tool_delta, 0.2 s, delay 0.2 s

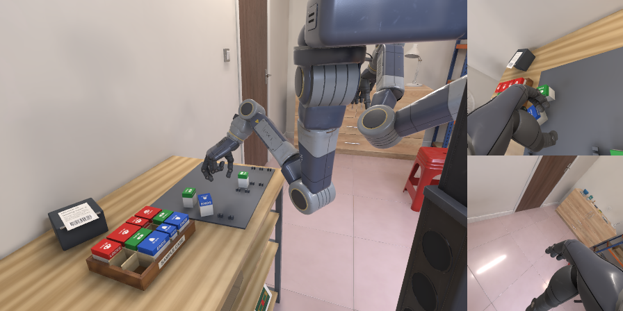R 463 201 972, 0 100 0, 2 0 100, 96, tips 15 -12 123, 21 106 124, 4 106 125, -13 107 122, -28 104 102. L -66 381 788, 0 100 -1, 98 0 19, 44, tips 15 -17 124, 24 -76 125, 6 -76 126, -10 -40 66, -22 -39 60. Base. Camera 1259, -2 37 93, 100 5 0

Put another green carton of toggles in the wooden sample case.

R500500500500500500500 L561583508500501549499t500499500i500500500m500500500r500500500l500500500 B500500500
